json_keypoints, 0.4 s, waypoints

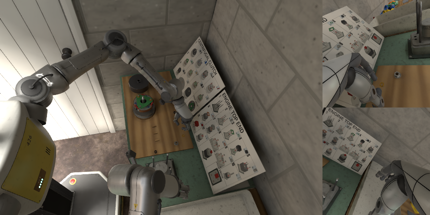R 554 -97 310, 0 0 -100, 100 0 0, 104, tips 9 -10 133, 25 112 135, 7 113 135, -11 113 131. L 675 280 73, -11 -11 -99, -68 73 0, 9, tips 17 -32 123, 18 -69 124, 7 -47 80, -11 -43 71. Base. Camera 511 -262 1041, 6 57 -82, 100 -7 2
{"right": {"points": [554.1, -96.4, 430.5, 492.0, -96.7, 310.6, 615.7, -96.7, 310.4], "thumb": [8.8, -10.0, 133.1], "index": [24.9, 112.2, 134.9], "middle": [6.5, 112.7, 135.3], "ring": [-11.4, 113.1, 131.3]}, "left": {"points": [689.1, 293.3, 191.9, 665.3, 290.7, 73.4, 685.4, 269.2, 73.5], "thumb": [16.6, -32.3, 122.7], "index": [17.9, -69.2, 124.2], "middle": [7.1, -46.8, 79.7], "ring": [-11.1, -43.5, 70.9]}, "base": [0.0, 0.0, 0.000]}

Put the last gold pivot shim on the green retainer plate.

{"right": {"points": [553.8, -96.8, 430.4, 491.8, -96.9, 310.5, 615.5, -96.9, 310.3]}, "left": {"points": [709.8, 269.8, 169.2, 687.1, 267.1, 50.5, 707.2, 245.8, 50.7], "thumb": [16.4, -32.3, 122.6], "index": [17.7, -69.0, 124.1], "middle": [7.1, -46.8, 79.9], "ring": [-11.1, -43.4, 70.2]}}
